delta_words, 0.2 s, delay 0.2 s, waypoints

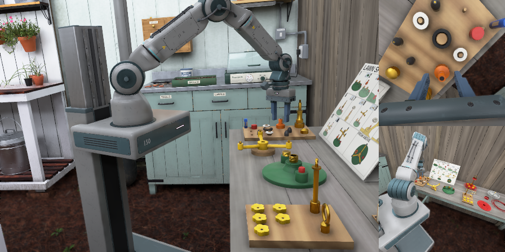R 353 309 1231, 1 100 0, -60 1 80, 49. Base. Camera 365, -2 25 97, 100 7 0

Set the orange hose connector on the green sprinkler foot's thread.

R down 26 B500500500
